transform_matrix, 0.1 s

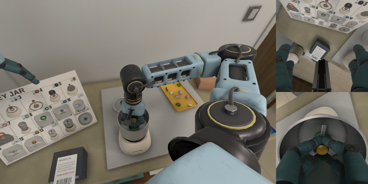R 323 -261 183, 0 0 -100, 85 52 0, 0, tips 19 -5 131, 19 6 130, -19 6 130, -19 -6 130. L 577 0 380, 0 0 -100, 0 -100 0, 112, tips 19 66 131, 19 -66 131, -19 -66 131, -19 66 131. Base. Head -46 46. Camera 109 -60 659, 47 -50 -72, -72 -69 0
right matrix: -0.522 0.853 -0.001 0.323 0.853 0.522 0.004 -0.261 0.004 0.001 -1.000 0.183; gripper: 0.000; thumb: 0.019 -0.005 0.131; index: 0.019 0.006 0.130; middle: -0.019 0.006 0.130; ring: -0.019 -0.006 0.130
left matrix: 1.000 0.000 -0.002 0.577 0.000 -1.000 0.002 0.000 -0.002 -0.002 -1.000 0.380; gripper: 0.112; thumb: 0.019 0.066 0.131; index: 0.019 -0.066 0.131; middle: -0.019 -0.066 0.131; ring: -0.019 0.066 0.131
base: 0.000 0.000 0.000
head: -0.810 0.807

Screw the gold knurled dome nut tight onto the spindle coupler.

right matrix: -0.300 0.954 0.002 0.323 0.954 0.300 0.001 -0.261 0.000 0.002 -1.000 0.182; thumb: 0.019 0.003 0.127; index: 0.019 -0.005 0.125; middle: -0.019 -0.005 0.125; ring: -0.019 0.005 0.124
left matrix: 1.000 0.000 -0.002 0.577 0.000 -1.000 0.002 0.000 -0.002 -0.002 -1.000 0.381
